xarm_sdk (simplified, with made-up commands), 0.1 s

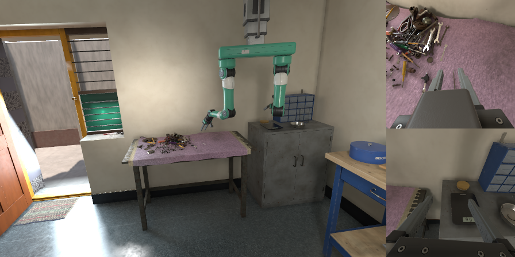R 364 -236 326, 91 9 -41, 10 -100 0, 80. L 309 406 162, 54 36 -77, 55 -83 0, 32. Base. Camera -1566 352 714, 96 8 -28, 7 -100 -5
right.set_servo_cartesian([364.4, -235.7, 325.6, -179.5, -65.8, 5.2])
right.set_gripper_position(848)
left.set_servo_cartesian([309.4, 406.0, 162.0, -180.0, -40.0, 33.6])
left.set_gripper_position(343)
base.move(0.0, 0.0, 0.0)

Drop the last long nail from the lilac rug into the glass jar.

left.set_servo_cartesian([309.6, 405.3, 139.7, -179.8, -36.8, 33.5])
left.set_gripper_position(213)
base.move(0.0, 0.3, 0.0)
